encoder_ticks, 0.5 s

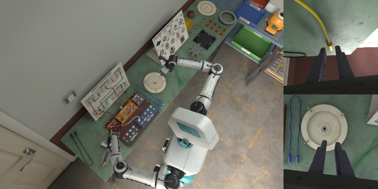R joints 57 97 -58 108 89 -79 27, 378 -518 190, 17 -4 -98, -26 -97 -1, 20. L joints 78 13 -114 67 65 -101 -29, 505 272 30, -1 72 -69, -100 -1 0, 23. Torso joints 387. Base. Camera 245 379 1825, 12 -37 -92, -91 -41 5
2696,3157,1389,3281,3064,1151,2360,20,2930,2196,748,2810,2792,901,1722,23,387,0,0,2048

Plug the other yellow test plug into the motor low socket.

2696,3156,1390,3281,3063,1149,2361,20,2910,2192,743,2785,2780,919,1717,0,387,0,0,2048
